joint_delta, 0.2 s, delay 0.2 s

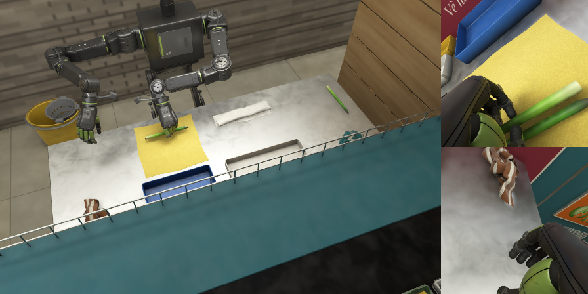R joints 95 89 -90 117 -120 75 -119, 434 -459 966, 1 -1 -100, 87 -49 1, 42, tips 15 18 125, 21 75 126, 4 75 125, -13 76 122, -27 78 109. L joints 83 -10 -95 85 -133 91 -81, 444 -160 876, 0 0 -100, -100 -4 0, 3, tips 18 -33 106, 19 -58 108, 7 -45 65, -10 -42 58, -21 -41 52. Torso joints 377. Base. Camera 1621 -279 2164, -61 19 -77, 33 94 -2

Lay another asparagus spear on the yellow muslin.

R500500500500500500500501i500500500m500500500r500500500l500500500 L497497497496499503507497t500497499i500503499m500500500r500501500l500500500 B500500500
